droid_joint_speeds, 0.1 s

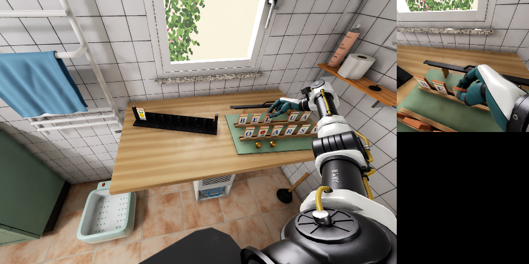R joints 39 63 41 92 -72 -13, 463 -656 80, 23 57 -79, 93 -37 0, 5, tips 15 34 125, 24 54 126, 6 54 125, -10 40 66, -21 39 59. Torso joints 328. Base. Camera 88 -44 570, 62 -33 -72, -45 -89 2

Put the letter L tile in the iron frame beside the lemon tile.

[-0.24, 0.29, 0.56, 0.20, -0.03, 0.49, 1.00, 0.000, 0.034, -0.020, -0.006, -0.019, -0.011, 0.001, -0.015, -0.012, 0.000, 0.000, 0.000, 0.005, 0.000, -0.011, 0.000, 0.000, 0.000, 0.00]
